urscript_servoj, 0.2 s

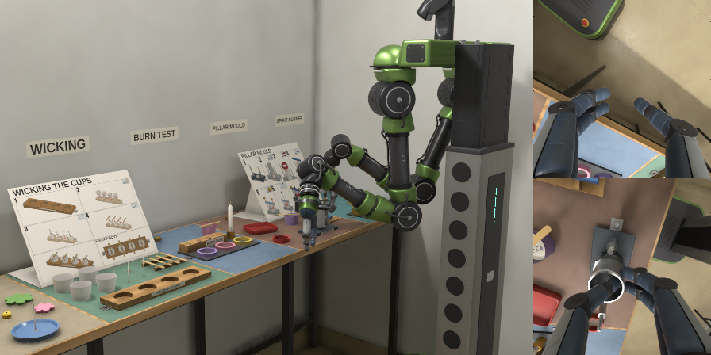R joints -53 15 110 -18 -93 -154, 399 149 896, -6 -1 -100, -94 -35 6, 0, tips 0 -7 145, 12 5 146, -12 7 146. L joints 54 -14 138 -38 -104 -127, 193 485 871, 1 0 -100, -54 84 0, 33, tips 0 25 146, 12 -25 147, -12 -24 147. Torso joints 566. Base. Camera -991 1893 1426, 68 -71 -19, -72 -70 0
servoj([-0.9206, 0.2647, 1.9228, -0.3221, -1.6189, -2.6827]) # right
rq_move(255) # right
set_thumb([0.000, -0.007, 0.145]) # right
set_index([0.012, 0.005, 0.146]) # right
set_middle([-0.012, 0.007, 0.146]) # right
servoj([0.9425, -0.2395, 2.4041, -0.6596, -1.8092, -2.2167]) # left
rq_move(189) # left
set_thumb([0.000, 0.025, 0.146]) # left
set_index([0.012, -0.025, 0.147]) # left
set_middle([-0.012, -0.024, 0.147]) # left
set_torso([0.566])
set_base([0.000, 0.000, 0.0000])

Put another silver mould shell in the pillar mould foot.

servoj([-0.9207, 0.2577, 1.9139, -0.3222, -1.6031, -2.6770]) # right
set_thumb([0.000, 0.004, 0.140]) # right
set_index([0.012, -0.004, 0.141]) # right
set_middle([-0.012, -0.001, 0.142]) # right
set_thumb([0.000, 0.026, 0.145]) # left
set_middle([-0.012, -0.025, 0.147]) # left
set_base([0.000, 0.000, -0.0003])
